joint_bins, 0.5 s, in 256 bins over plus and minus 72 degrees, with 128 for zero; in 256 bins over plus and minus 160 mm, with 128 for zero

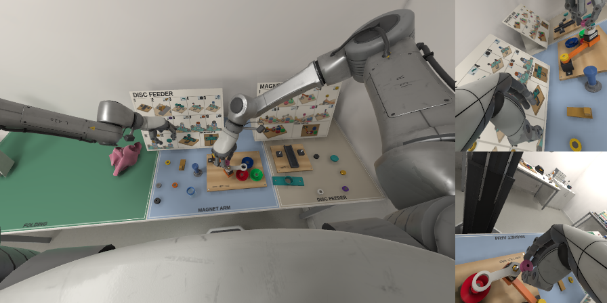R joints 89 41 -117 101 -38 39 81, 430 -26 145, 0 -1 -100, -70 71 0, 18, tips 16 33 134, 26 67 136, 7 65 135, -11 47 60. L joints 87 69 -128 113 37 -3 44, 576 238 133, 0 -1 -100, -51 86 0, 41, tips 14 -22 134, 25 -79 136, 7 -80 135, -11 -43 71. Torso joints 808. Base. Head -5 57. Camera 127 -5 693, 54 -5 -84, -9 -100 0

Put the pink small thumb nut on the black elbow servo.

127 129 128 129 127 126 127 6 128 128 128 128 129 128 128 128 128 128 128 128 128 128 128 128 128 128 128 101 128 128 128 128 128 128 128 128 128 128 128 128 128 128 128 128 128 128
